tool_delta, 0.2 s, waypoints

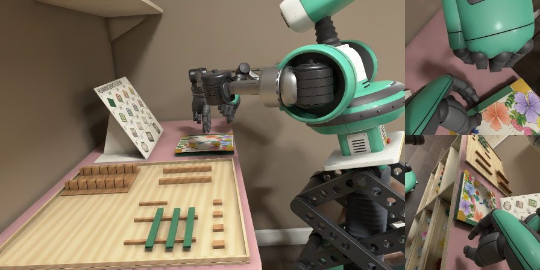R 95 319 1413, -18 98 11, -45 2 -89, 4, tips 15 33 124, 16 61 126, 7 43 74, -10 41 66, -21 39 60. L -9 337 1364, -3 91 -41, -7 -41 -91, 21, tips 15 -28 124, 24 -64 126, 6 -65 126, -10 -40 66, -21 -40 59. Base. Camera 385, -2 26 97, 100 7 0

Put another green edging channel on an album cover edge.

R500500500500500500499t500500500i500500500m500500500r500500500l500500500 L499513468500500500501t500500500m500500500r499500500l500500500 B500500500
